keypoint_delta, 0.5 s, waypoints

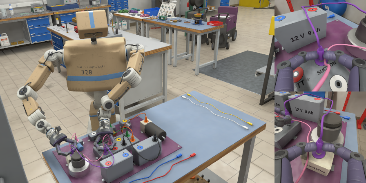R -369 836 1016, 76 35 -54, -57 -3 -82, 6, tips 0 -13 130, 0 10 130. L -203 847 1034, 9 41 -91, -100 1 -10, 7, tips 0 13 130, 0 -10 131. Base. Camera 906, -2 44 90, 100 4 0

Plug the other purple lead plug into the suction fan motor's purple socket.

R500508501496501495503502505t500522484i500467468 L501509501506500500492500499t500475480i500535468 B500500500
